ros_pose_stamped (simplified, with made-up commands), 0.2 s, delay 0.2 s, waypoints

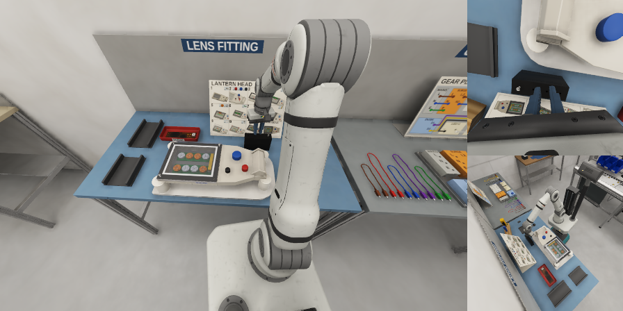R 546 -58 125, 1 1 -100, -6 100 1, 16. Base. Head -8 51. Camera -1 139 641, 62 -9 -78, -14 -99 0
pose: {position: {x: 0.5461, y: -0.0576, z: 0.1246}, orientation: {x: -0.031, y: 0.999, z: 0.004, w: 0.003}}
gripper: {position: 0.0159}
base: {forward: 0.0000, left: 0.0000, turn_left: 0.000}
head: {pan: -0.141, tilt: 0.890}

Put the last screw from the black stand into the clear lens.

pose: {position: {x: 0.5558, y: -0.1198, z: 0.1148}, orientation: {x: 0.053, y: 0.999, z: -0.001, w: 0.006}}
base: {forward: 0.0005, left: 0.0001, turn_left: 0.000}
